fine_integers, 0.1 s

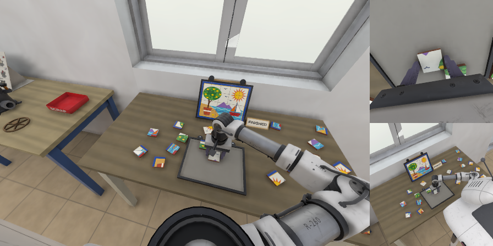R 654 -24 25, 0 0 -100, 0 100 0, 62. Base. Camera 248 21 632, 68 18 -71, 26 -97 0
65403,-2358,2508,14,-31402,60,6227,0,0,0

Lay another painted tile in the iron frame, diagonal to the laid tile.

65399,-2354,2511,4,-31402,56,6592,-17,-18,-1
